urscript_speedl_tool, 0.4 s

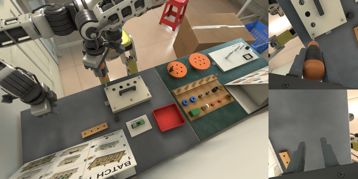R -308 538 191, 0 100 0, -40 0 92, 30. L -114 448 327, -1 100 0, -29 0 -96, 29. Base. Camera 1451, 4 88 48, 100 -5 0

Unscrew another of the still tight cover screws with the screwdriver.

speedl(in_tool([0.000, 0.000, 0.000, 0.00, 0.00, 0.00]), a=5) # right
rq_move(186) # right
speedl(in_tool([0.001, -0.003, -0.004, 0.02, -0.01, 1.86]), a=5) # left
rq_move(252) # left
set_base([0.000, 0.000, 0.000])
